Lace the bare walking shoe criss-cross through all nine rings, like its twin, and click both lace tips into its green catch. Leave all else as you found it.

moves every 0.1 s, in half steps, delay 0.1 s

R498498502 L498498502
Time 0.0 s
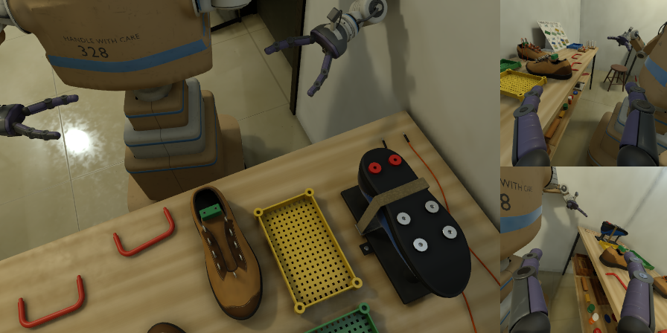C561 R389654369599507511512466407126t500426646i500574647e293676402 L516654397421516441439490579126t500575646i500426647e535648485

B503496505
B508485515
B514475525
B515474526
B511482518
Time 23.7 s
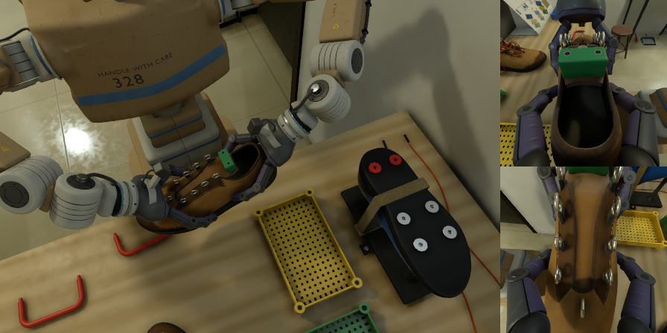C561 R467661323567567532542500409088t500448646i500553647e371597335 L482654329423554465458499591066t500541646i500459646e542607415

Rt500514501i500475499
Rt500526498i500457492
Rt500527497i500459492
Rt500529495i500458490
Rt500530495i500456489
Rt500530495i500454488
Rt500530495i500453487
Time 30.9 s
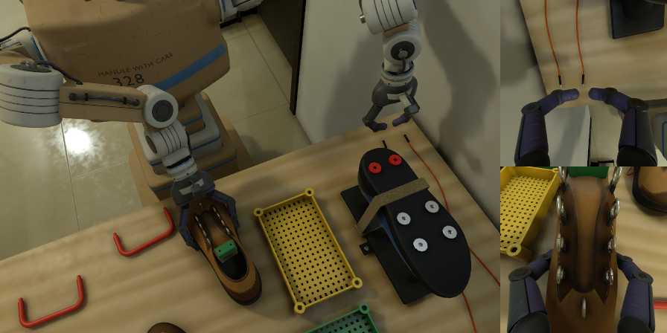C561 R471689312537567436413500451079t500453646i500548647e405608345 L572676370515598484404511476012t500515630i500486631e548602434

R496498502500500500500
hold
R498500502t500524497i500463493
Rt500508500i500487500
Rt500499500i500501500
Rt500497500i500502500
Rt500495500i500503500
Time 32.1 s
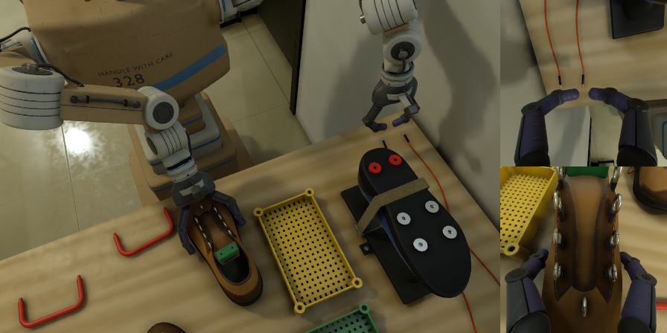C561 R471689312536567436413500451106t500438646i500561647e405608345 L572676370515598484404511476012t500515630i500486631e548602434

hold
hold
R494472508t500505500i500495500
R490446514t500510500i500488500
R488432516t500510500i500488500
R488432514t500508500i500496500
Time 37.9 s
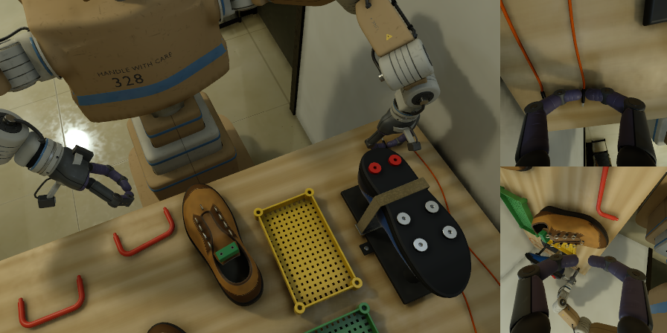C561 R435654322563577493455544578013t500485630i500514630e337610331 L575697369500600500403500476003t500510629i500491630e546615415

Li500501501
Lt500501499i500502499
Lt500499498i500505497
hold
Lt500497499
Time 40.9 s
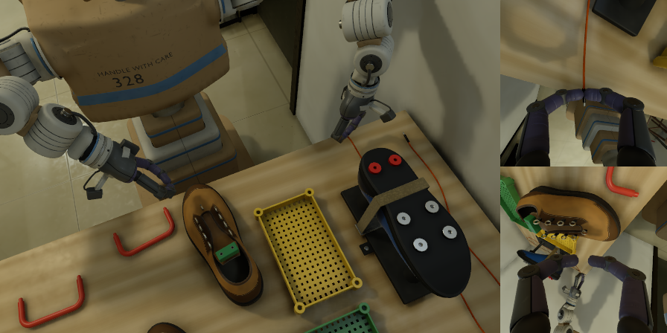C561 R457660329563577493455544578013t500485630i500514630e357608328 L543683369491598482440480423000t500509629i500492630e552608435

R548512517 L432484481488464512500
R550512517 L432486477488462512500
R546512517 L430484477490462512500
R528506512 L430482475490462512500
L432482475490464510500
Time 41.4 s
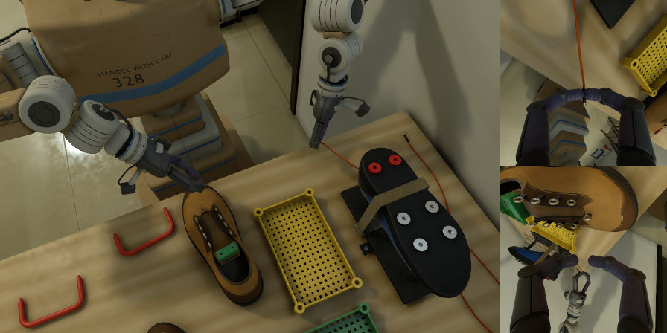C561 R467663332564577494455544578013t500485630i500514630e369609328 L527680363490595471467469411000t500509629i500492630e552609434

L432480471488464510500
L432478469488462510500
L434478469488462512500e473480462
L433476467490462512500
L433472465488462512500
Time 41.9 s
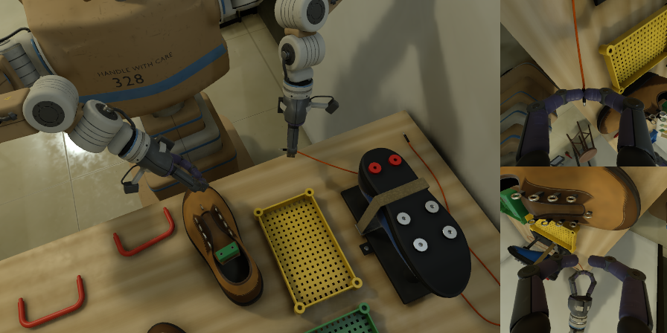C561 R467663332564577494455544578013t500485630i500514630e369609328 L510675354493591459501459409000t500509629i500492630e547604426

L435472463488462510500
L435474463488462510500
L433478461490464510500
L433488461490468510500
L435500463492474508500
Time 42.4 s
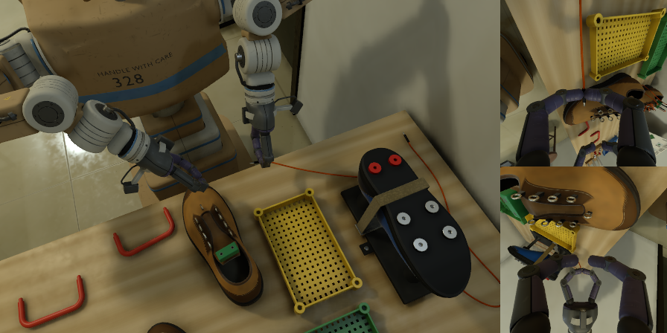C561 R467663332564577494455544578013t500485630i500514630e369609328 L494670343501586450532452418000t500509629i500492630e534599412

L433510461492476506500e431496441
L435518463494480506500e431502445
L458514477496488504500
L484504492
L498496502498500500500
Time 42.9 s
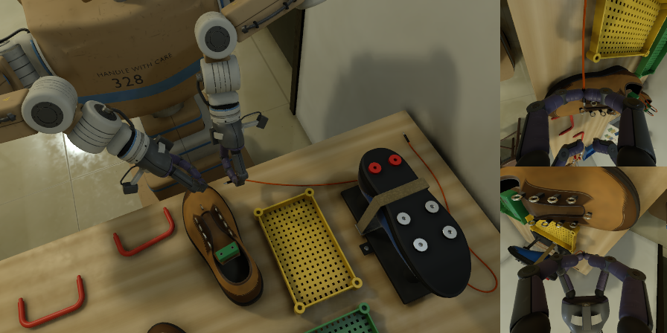C561 R467663332564577494455544578013t500485630i500514630e369609328 L482673335505585447545451426000t500509629i500492630e521599401

L500496504
R500498502
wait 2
L502498502
R500498502 L504498502
hold
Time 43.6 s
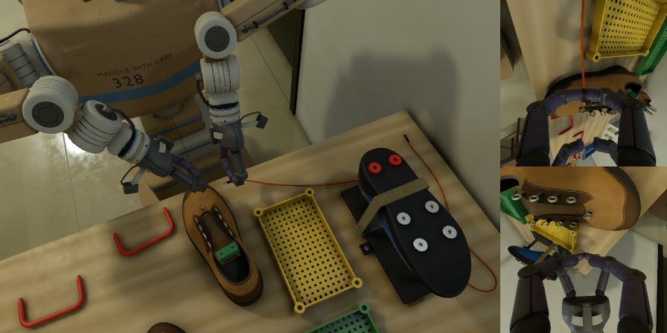C561 R467663332564577494455544578013t500485630i500514630e369609328 L483673336504584446545450426000t500509629i500492630e522599402

hold
hold
hold
B500496500
B499485500
B498474500
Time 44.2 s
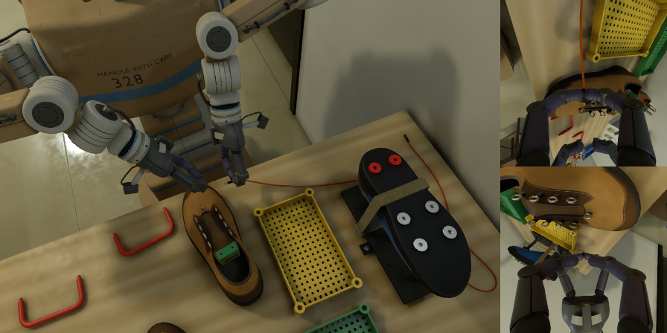C561 R466663332564577494455544578013t500485630i500514630e367609327 L482673335504584446545450426000t500509629i500492630e520599401

B498471500
B499480500
R504498504
hold
hold
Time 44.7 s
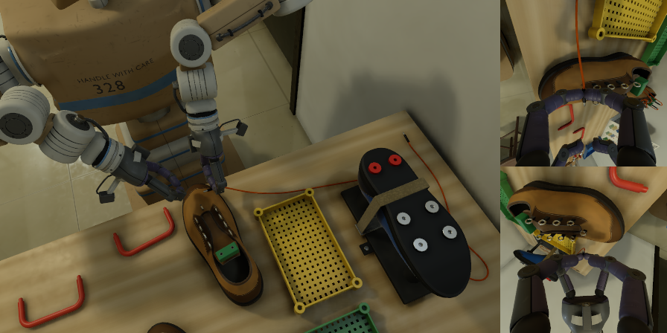C561 R458663328564577494455544578013t500485630i500514630e360609324 L473673332505584446545450426000t500509629i500492630e512599398

hold
hold
hold
hold
hold
R500500502 L498498502500500498500
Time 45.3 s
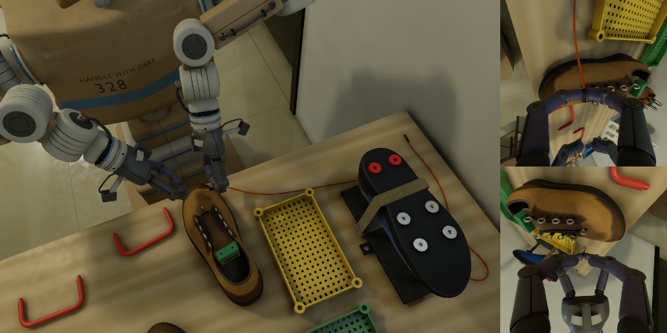C561 R458663328564577494455544578013t500485630i500514630e359609324 L473673332505584446545450426000t500509629i500492630e512599398

R508516496 L496500498504494492500t500497498i500508495
R516532492 L492504494510490484500t500494497i500511493e436484477
R518542488500502502500 L492506490514486478500e412478475
R518538488 L492506490514486476500i500512493e402478480
R512526494 L492506492512486476500t500494496e400488482
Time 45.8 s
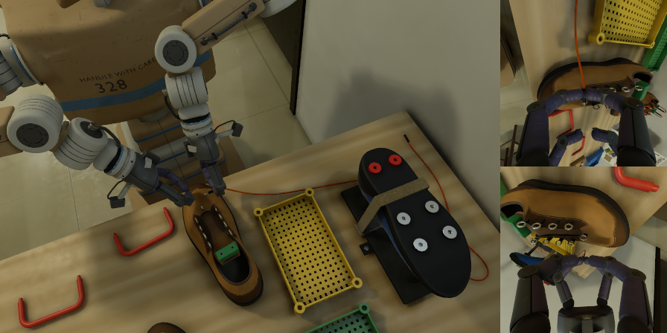C561 R461671326563577494455543578013t500485630i500514630e363613323 L472675330521587455544450425000t500509630i500492630e496595393

L492504492510488480500e412500483
L494502496506492488500
L498498500502496494500
hold
hold
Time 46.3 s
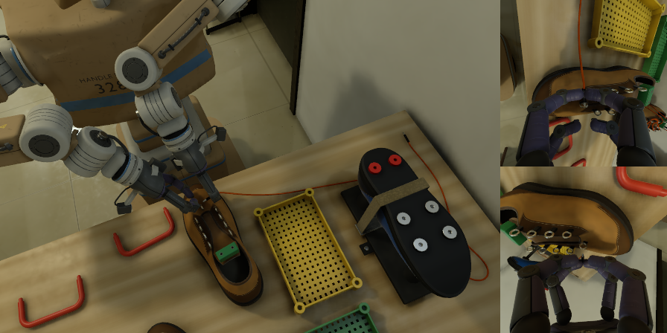C561 R462672325563577493455544578013t500485630i500514630e364614323 L471676329532586461544450426000t500509630i500493630e484594391

R500498502498500500500 L502504500500502500500
R502500502 L504512498
R502502500 L504512496
R502504500 L502510498
R502504500 L498504498
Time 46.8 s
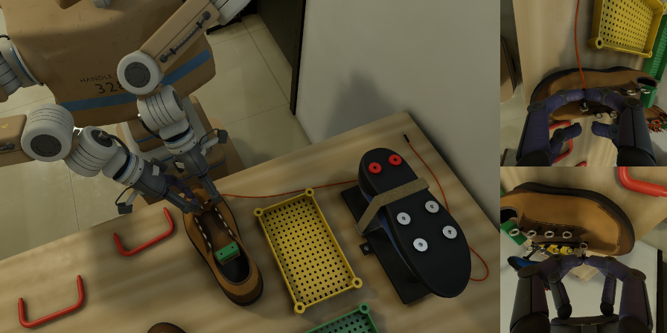C561 R462673325563577493455544578013t500485630i500514630e364615323 L472678328532586460543450425000t500509630i500493630e484596390

R502504500 L496502498
R502502500 L494500498
R500502500 L492498498
R500504500 L492498498
R502506500 L492498498
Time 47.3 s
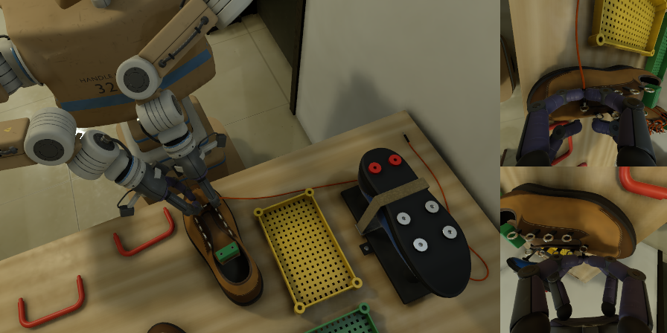C561 R462675324563577493455544578013t500485630i500514630e365616322 L470679326532586460543450425000t500509630i500493630e482597389

R504506498 L492498498500502504500
R504508498 L492498498500504508500
R502508498 L494500496498510520500
R502506500 L494502496496514530500
R502502500 L494500496495518534500
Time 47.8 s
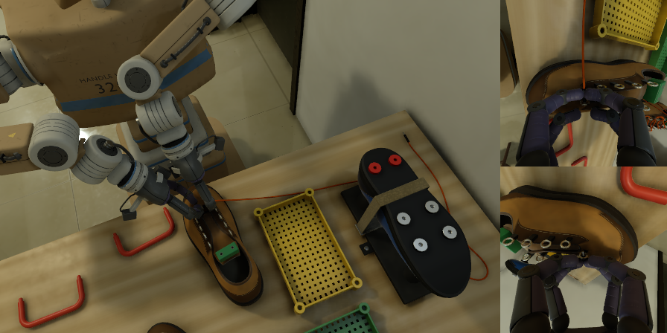C561 R463677323563577493455544578013t500485630i500514630e365617322 L468680325518589458545454423000t500509630i500493630e490597390

R502502500 L494500498495516534500
L496498498496510522500
hold
L498496502500502502500
hold
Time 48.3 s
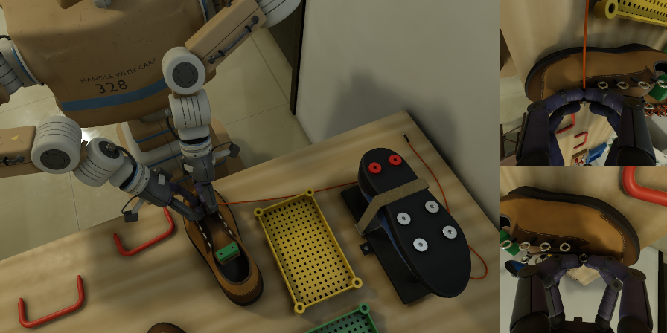C561 R463678323563577493455544578013t500485630i500514630e365618322 L467680324501589455545459421000t500509630i500493630e502599392

hold
hold
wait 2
Rt500505500i500495500
hold
Ri500495500
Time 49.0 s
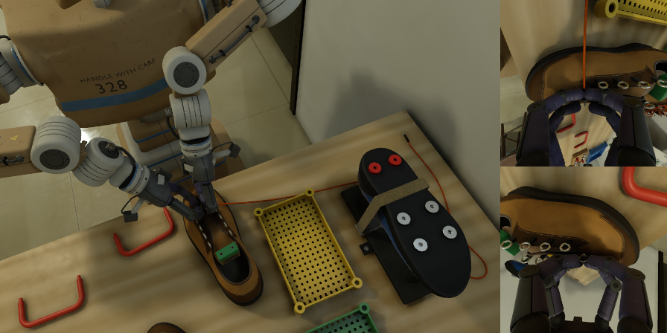C561 R463678323563577493455544578006t500488630i500511631e365618322 L467680324500589455545460420000t500509630i500493630e502599392

Rt500503500i500495500
Rt500503500i500495500
Rt500503500i500496500
Rt500504500i500501500
Rt500500499i500497498
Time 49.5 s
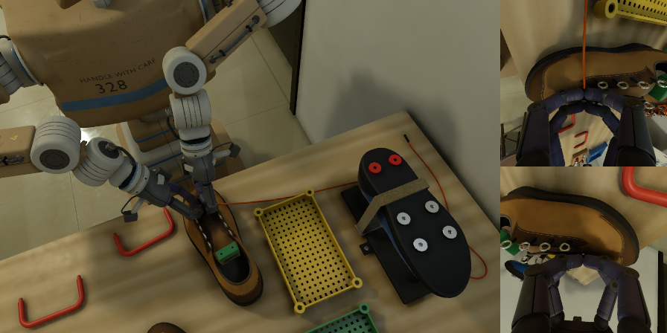C561 R463678323563577493455544578000t500492630i500507631e365618322 L467680324501589455545460420000t500509630i500493630e502599392

Rt500502498i500493496
hold
Rt500503498
Ri500493496 Lt500495497i500508495
Rt500504498i500492496 Lt500499499i500502499
Rt500505497i500491495 Lt500502500i500499500
Lt500504500i500496500
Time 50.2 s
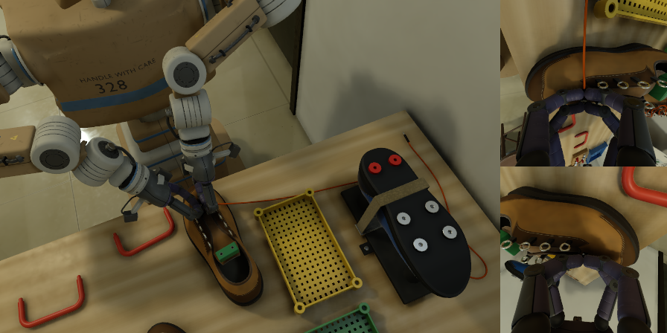C561 R463678323563577493455544578000t500492630i500506631e365618322 L467680324500589455545460420000t500510630i500493630e502599392

Rt500506496i500490494 Lt500506500i500493500
Ri500489493 Lt500504500
hold
Rt500507495i500487492
R498498502
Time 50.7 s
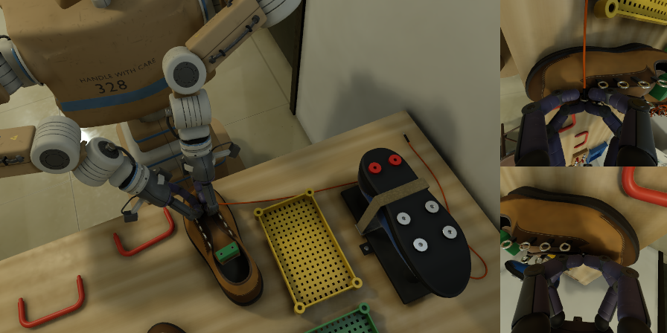C561 R463678323563577493455544578000t500492630i500506631e365618322 L467680324500589455545460420012t500515630i500486630e502599392

R492496500t500508494i500486491 L502498504
R484494496 L504496504
R482492494t500509494i500485490 L504494506
R482492494t500510493i500484489 L504490508
R480492494 L506488512
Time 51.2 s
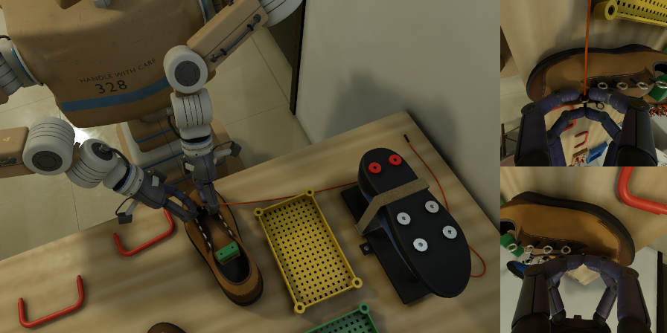C561 R460677322563577493455544578000t500492630i500506631e362618321 L467679325500589455545460420012t500515630i500486630e503599393

R478488496t500511493i500482488 L506482514
R482484500 L504476518
R484478504500498496500t500512491i500481486 L498466518
R478470506504492486500t500513491i500480485 L486450522
R472464506506486476500 L476442522498502502500
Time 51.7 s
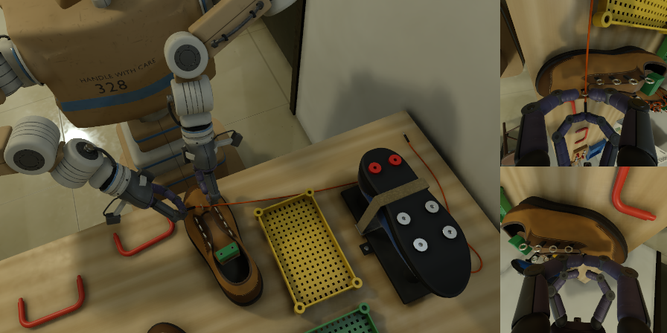C561 R454672321568573496455546577000t500492630i500506631e354618321 L467671329500589455545459421012t500515630i500486630e504595397

R470460506508484470500 L472450514492506510500e512480524
R474464506506486472500 L476466506484510516500
R486478504504492482500 L478478502480514522500
R496492504502496494500 L480482500478516524500
L480484498478516524500
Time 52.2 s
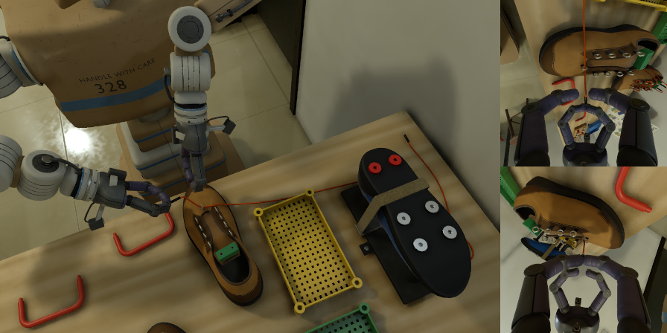C561 R451666322579561504457550575000t500492630i500506631e340624320 L460663330481580443544455422012t500515630i500486630e513594403

L480484498478516524500
L478486500478516524500
L480486500480514520500
L488490500486508512500
hold
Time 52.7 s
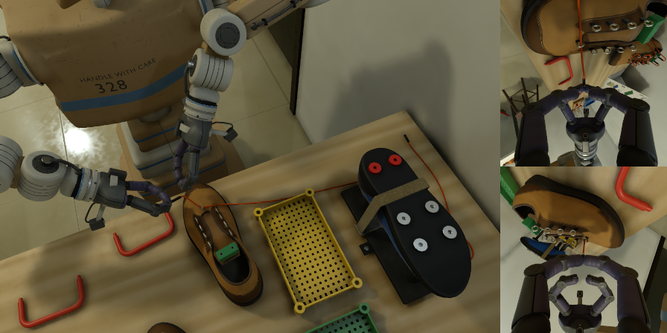C561 R451666322579561504457550575000t500492630i500506631e340624320 L455660329464567435543450425012t500515630i500486630e524602406

L500498502500500502500
hold
hold
hold
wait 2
L498508494498500502500
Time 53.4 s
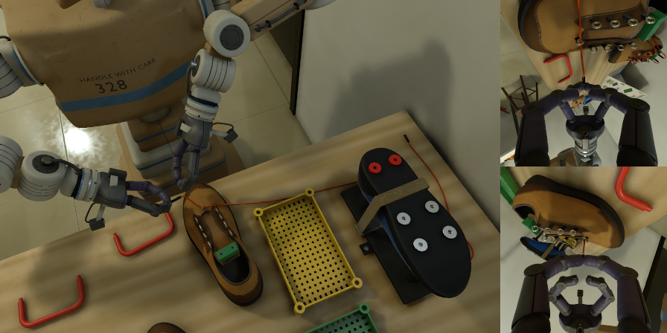C561 R451666322579561504457550575000t500492630i500506631e340624320 L455661329463566435543450425012t500515630i500486630e525603406

L496520486496500504500
L498526482496502504500
L498522484
L496516488498500502500
L494508492
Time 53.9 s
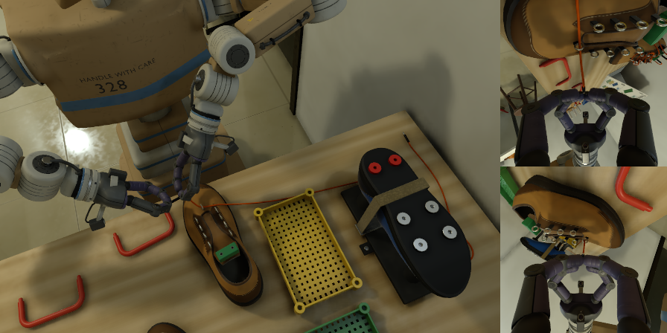C561 R451666322579561504457550575000t500492630i500506631e340624320 L455666324461564434544450426012t500515630i500486630e525608402

hold
hold
hold
L500500502
hold
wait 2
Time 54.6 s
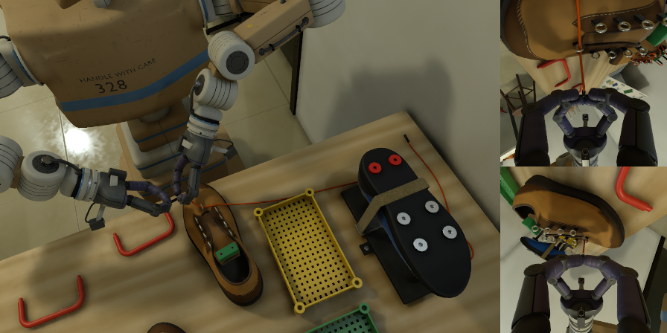C561 R451666322579561504457550575000t500492630i500506631e340624320 L454667324461564433544450426012t500515630i500486630e525609401

Lt500494500i500505500
hold
Li500505500
Lt500497500i500505500
Lt500497500i500505500
L500498504t500501500i500501500
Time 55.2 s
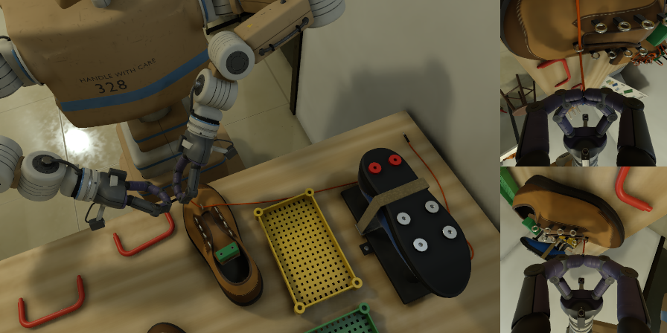C561 R451666322579561504457550575000t500492630i500506631e340624320 L454667324461564433544450426000t500509630i500492631e525609401

Lt500498498i500505496
Lt500497497i500506495
Lt500495497i500508496
hold
Lt500494497i500509495
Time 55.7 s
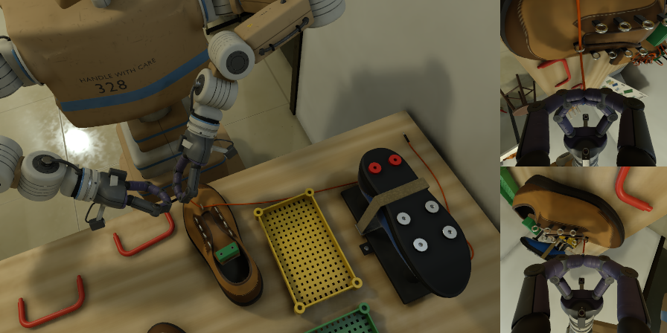C561 R451666322579561504457550575000t500492630i500506631e340624320 L454667324461564433544450426000t500509630i500493631e525609401

Li500510494
Lt500493496
Rt500507495i500489493 Li500511493
Rt500501500i500499500 Lt500492495i500512492
Rt500498500i500502500
Rt500495500i500505500 Lt500491494i500514491
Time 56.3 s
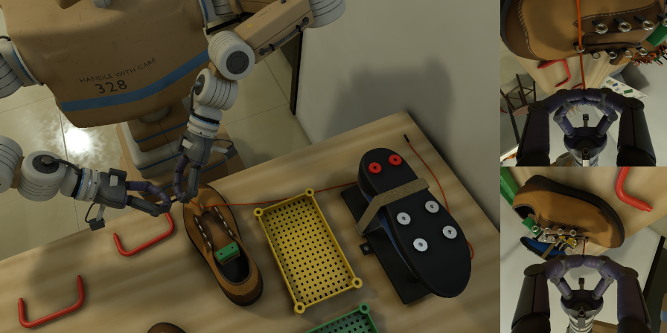C561 R451666322579561504457550575000t500492630i500506631e340624320 L454667324461564433544450426000t500509630i500493631e525609402

Rt500493500i500508500
Rt500495500i500507500 Lt500490494i500515490
hold
Ri500502499 Lt500489493i500517489
Ri500500499 Lt500489492i500518488
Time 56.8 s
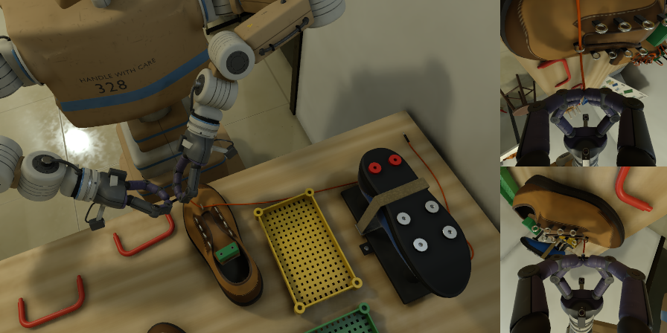C561 R451666322579561504457550575013t500485630i500514631e340624320 L454667324461564433544450426000t500509630i500493631e525609402

hold
R494494500 L506496506502500500500
R486490496 L520496512504498500500
R490484494506498496500 L532496511510496496500e504486514
R508482494514492492500 L536496505520490492500
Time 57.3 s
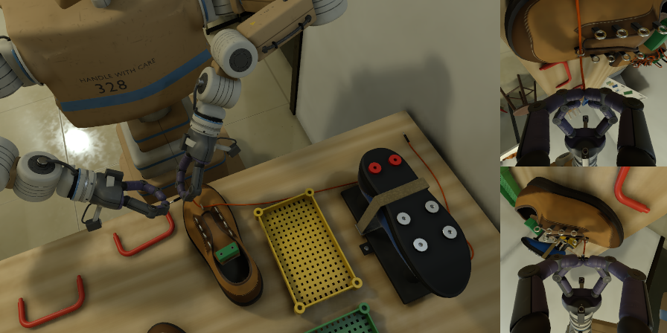C561 R449664321580560507457549576013t500485630i500514630e338624320 L459667325464568436545453424000t500509630i500493631e527608404

R526480492522486488500 L536496499528486488500
R536480491526484484500 L536494495532484485500
R532484493520488486500 L536494495532484485500
R516490498510494492500 L534494497532486485500t500488491i500519486
L528494500526488490500
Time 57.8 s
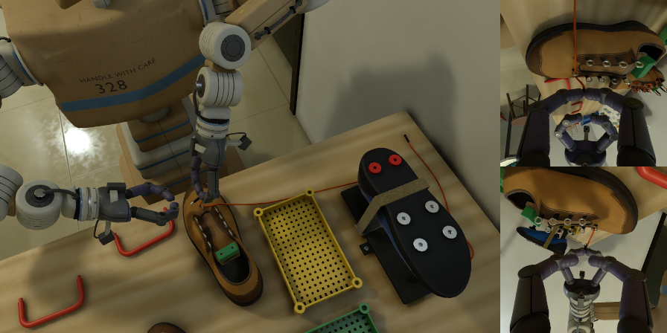C561 R456661320583550523453541578013t500485630i500514630e342629319 L468667325478585452550467420000t500509630i500493631e517600401

hold
Lt500487491i500520486
L502498502500500498500
hold
hold
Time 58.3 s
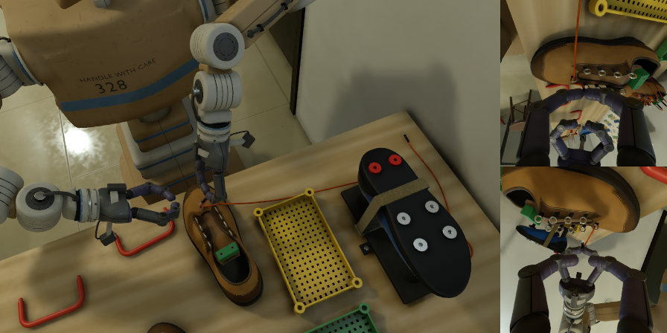C561 R456661320583550523454541579013t500485630i500514630e342629319 L470667324482588456552471420000t500509630i500493631e514598400

hold
R510516498 L494516492
R518536492500502502500 L490532480500502500500
R522548488 L492526484
R522542490e526516498 L498506494
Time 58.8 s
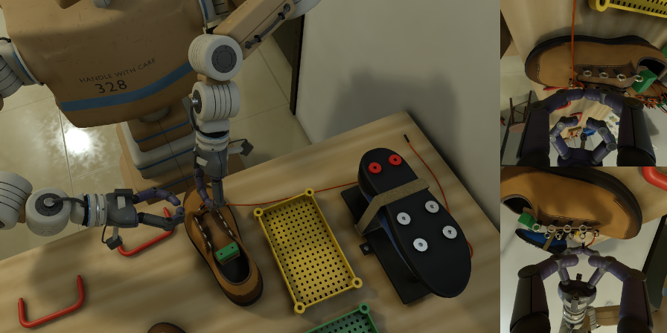C561 R459669317583551523454540579013t500485630i500514630e345632318 L468672321481588457551471419000t500509630i500493631e513601397

R514526496
hold
R500500502 L500498504
hold
L500498502
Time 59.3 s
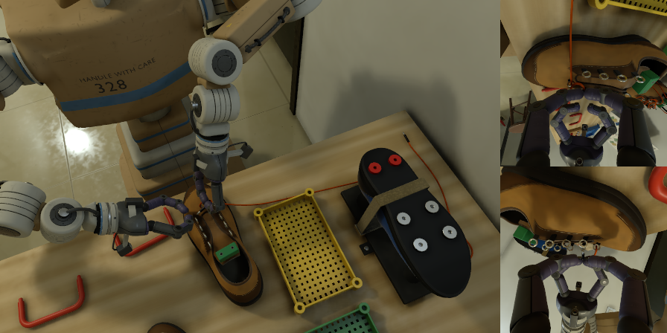C561 R460671317583551523454540579013t500485630i500514630e347633318 L468672321481588457551471419000t500509630i500493631e513601397

R500498502 L502504500498502502500
R500500500500500498500 L502508496
R500504500 L502510496498500502500
R500504498 L502508496
R500504500 L500506498
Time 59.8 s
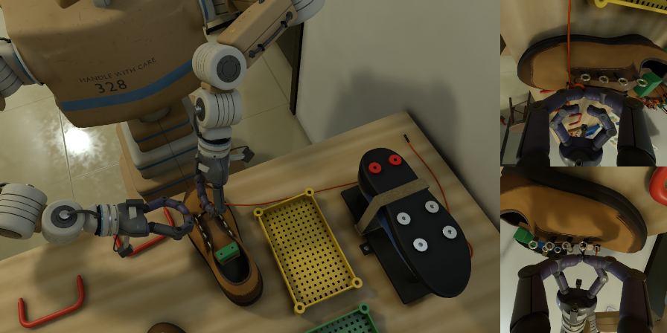C561 R460672316584550523454541579013t500485630i500514630e347634318 L469674320480587456551471419000t500509630i500493631e514603396

R502502500 L498502498
R502502500 L494500498
R502502500 L492500496
R500504500 L492500496
R500506500 L492500498
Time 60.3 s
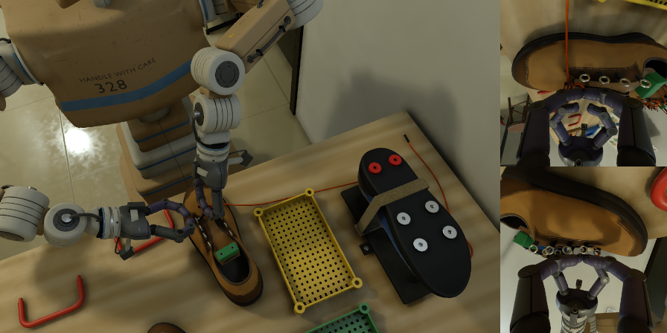C561 R461674316584550523454541579013t500485630i500514630e348635318 L467675319480587456551471419000t500509630i500493631e512603395

R502506498 L492500498
R504508498 L492500496
R502508498 L492500496
R502506500 L492500496
R502504500 L492500496
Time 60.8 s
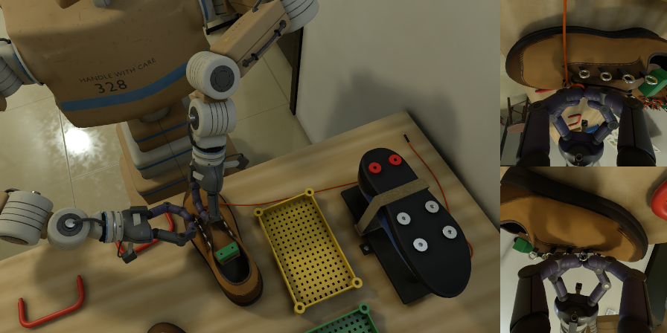C561 R461676315584550523454541579013t500485630i500514630e349636317 L465675317480587456551471419000t500509630i500493631e510604393

L492500498
R500500502
hold
L500496502
hold
Rt500505500i500495500
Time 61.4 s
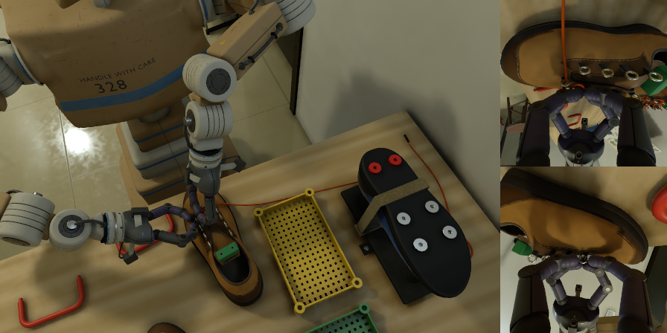C561 R462677314584550523454541579013t500485630i500514630e349637317 L464676316480587456551471419000t500509630i500493631e509604392

hold
Rt500505500i500495500
Rt500504500i500495500
Rt500504500i500495500
Rt500499500i500499500
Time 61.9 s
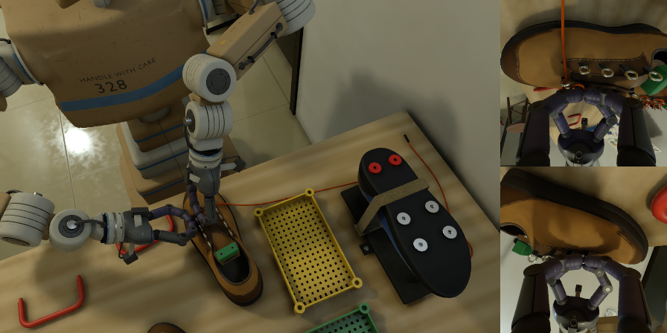C561 R462677314584550523454541579000t500491631i500508631e349637317 L464676316480587456551471419000t500509631i500493631e509604392

Rt500502497i500495496
Rt500503496i500494495
R500498502t500505497i500493496
Rt500506497i500492496
hold
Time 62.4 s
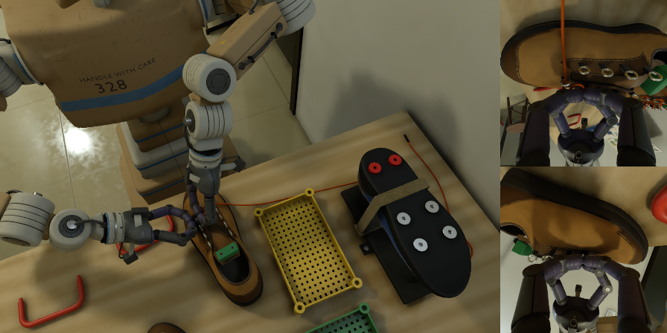C561 R462677314584550523454541579000t500491630i500507631e349637317 L464676316480587456551471419000t500509631i500493631e509604392

Rt500507496i500491494 Li500520485
Ri500490494 Lt500491493i500515489
Ri500489493 Lt500500498i500503496
Rt500508495i500488493 Lt500506500i500494499
Lt500507500i500492499
Rt500509494i500486491 Li500492501
Lt500502500i500496501
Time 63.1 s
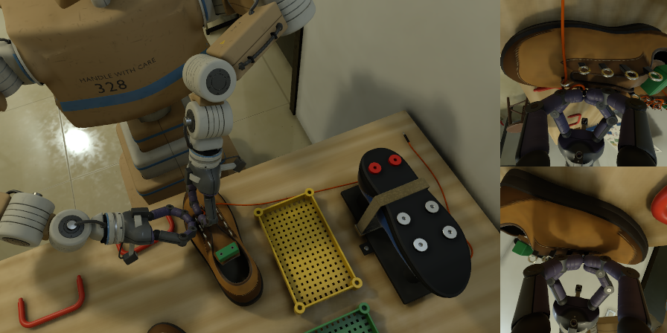C561 R462677314584550523454541579000t500491630i500507631e349637317 L464676316480587456551471419012t500515630i500486630e509604392

Rt500510493i500485490
hold
R494498498t500511493i500483489 L502496504
R488500494 L502494506
R484502492t500512492i500482488 L502492508
R484502492i500481486 L504490510
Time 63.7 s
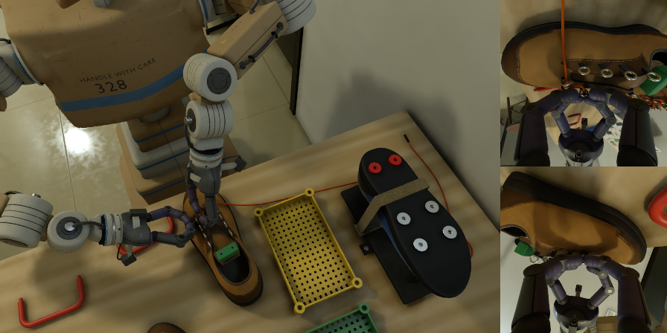C561 R460677313584550523454541579000t500491631i500507631e347637318 L464675317480587456551471419014t500515630i500485631e510604393

R484500492t500513491 L506484512
R486498492 L506480516
R488492496 L504472518
R488484502498500500500 L500464520
R484472508492504506500 L488452522e490470516
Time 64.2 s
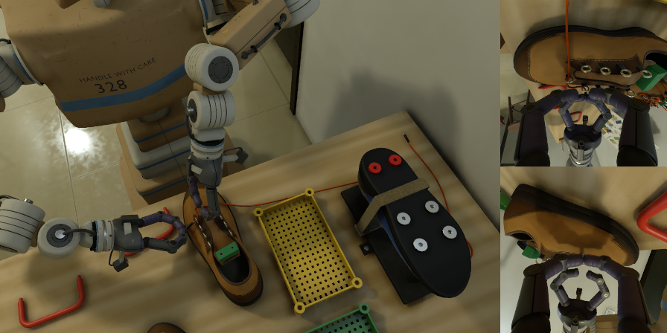C561 R456677311584550523454541579000t500491631i500507631e344636318 L465670320480587455551470419014t500515630i500485631e512601396

R480462512484510512500 L476442522498502500500
R478458516480512514500 L472452514488506504500
R478456516480512514500 L472468506478512508500
R482456514482510514500 L476484498472514510500
R482458514482510514500 L474488494468516511500
